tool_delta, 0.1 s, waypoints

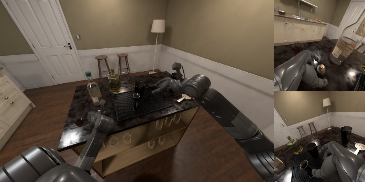R 107 306 436, -72 64 25, 33 0 94, 40, tips 15 9 124, 15 85 125, 6 44 74, -10 40 66, -21 39 59. L -269 512 427, -1 63 78, 100 0 1, 42, tips 15 -6 125, 16 -83 126, 6 -44 74, -10 -40 66, -21 -39 60. Camera 538, 0 60 80, 100 0 0

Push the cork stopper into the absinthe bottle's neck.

R500500501500500500499t500499500i500501500m500500499r500500500l500500500 L494499505500500501488t500494499i500505499m499500500r500500500l500500500
